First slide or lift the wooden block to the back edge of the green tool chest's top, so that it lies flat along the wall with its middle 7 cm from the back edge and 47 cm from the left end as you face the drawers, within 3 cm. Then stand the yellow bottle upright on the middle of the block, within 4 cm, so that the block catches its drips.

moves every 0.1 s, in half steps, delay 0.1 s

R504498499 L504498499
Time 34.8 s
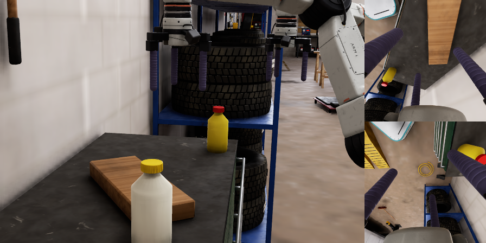C512 R584547627500600500420500440116e678507646 L500541529500600500420500441116e594488556

L501508492500504502500
L495524480499510506500
L490542471497516510500
L487554465496522513500e497512521
L491558463496528515500e499512522
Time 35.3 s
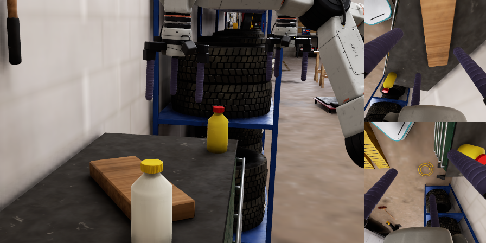C512 R584547627500600500420500440116e678507646 L497548524495600499414495449116e593489557

L493558463495530519500e505508518
L497554464495530519500e508506513
L501552465495530519500e507502509
L503552467495530519500e509498505
L506552469495530519500e510496497
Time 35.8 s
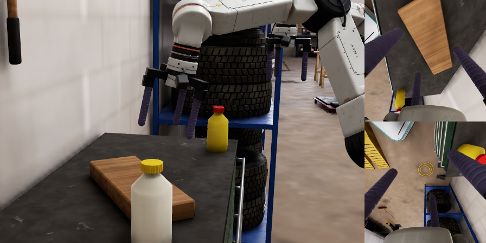C512 R585547627500600500420500440116e678507646 L495565514478598499405479476116e595490561

L510554470497530519500e508494489
L514554470497530519500
L520556469494530517500
L524560470494528517500
L525554474496522513500e501484464
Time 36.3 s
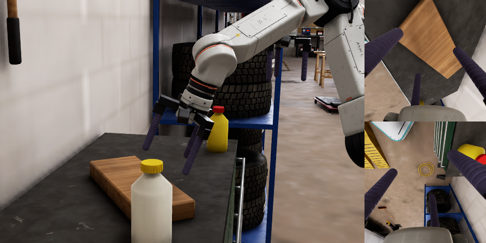C512 R584547627500600500420500440116e678507646 L498581506463593504407463504116e598487555

L523544477497514508500e494488471
L516528486499508504500e495494480
L509510495e497498494
Le498502502
hold
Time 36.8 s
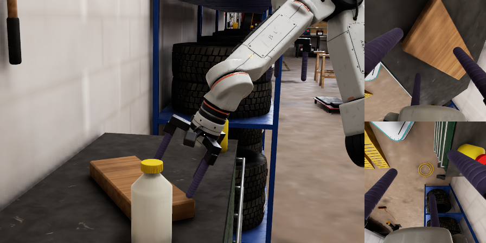C512 R584547627500600500420500440116e678507646 L502590502459591506410458514116e598483547

hold
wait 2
L504496499
L506494499
L504496499500500502500
hold
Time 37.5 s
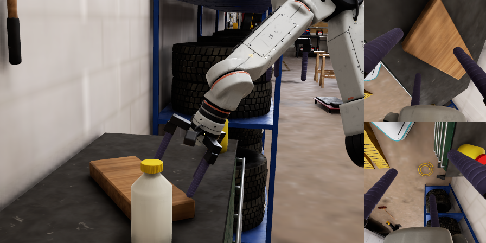C512 R584547627500600500420500440116e678507646 L502590502459591506410458514116e598484547

L504498499
L502502500
L494522501
L488542502e460506492
L484552502
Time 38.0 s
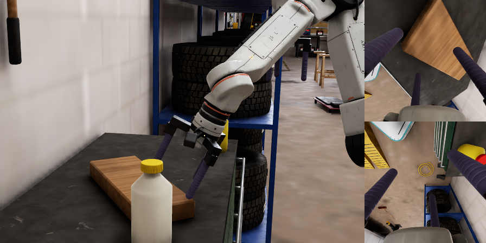C512 R585547627500600500420500440116e678507646 L501592502458591506411457514116e597483546

L478548503
L467532507500502500500
L457514510500506500500
L451502511500510500500e457516494
L448498516500514502500e459518494
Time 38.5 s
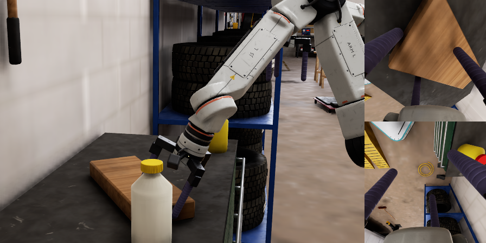C512 R585547627500600500420500440116e678507646 L491603504459591508411458516116e582487542

L444498518500514502500
L444498518500514502500
L446498518500516502500
L448498520500516502500
L448496520500514502500e461522494
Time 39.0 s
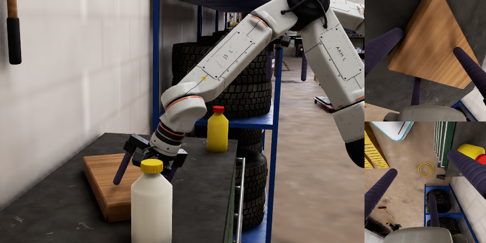C512 R584547627500600500420500440116e678507646 L477603508460591513414458528116e574490539

L447496522500514502500
L449496523500516502500
L451496523500514502500
L451498523500514502500
L451498523500514502500e461528495
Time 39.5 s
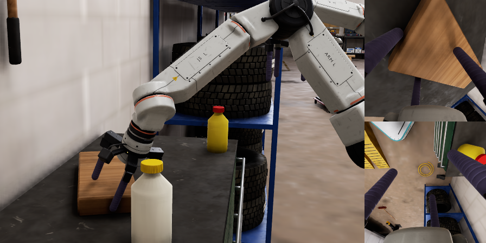C512 R584547627500600500420500440116e678507647 L462603514463591519418458540116e565495536

L455496525500512502500e464530499
L459496524500512502500e469526494
L463496522500512502500e471526492
L470496516500508502500
L485496510500504502500
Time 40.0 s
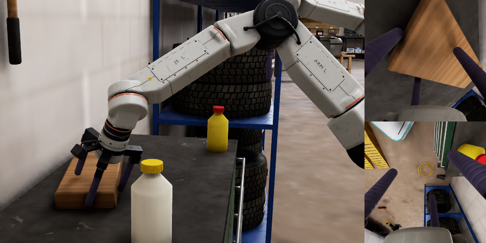C512 R584547627500600500420500440116e678507647 L449603520465591523424458550116e556502534

R504498499
hold
hold
L486498512500504500500
L469498523502508500500
